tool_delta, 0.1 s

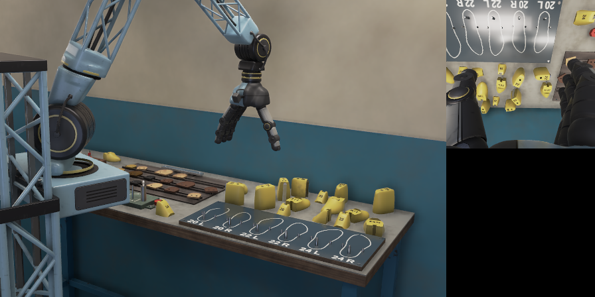R 88 342 1603, 0 100 0, -84 0 54, 152, tips 0 -92 176, 30 90 178, 0 90 178, -30 90 178. Base. Camera 594, 1 23 97, 100 -3 0

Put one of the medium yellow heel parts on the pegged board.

R500500522t500500500i500500500m500500500r500500500
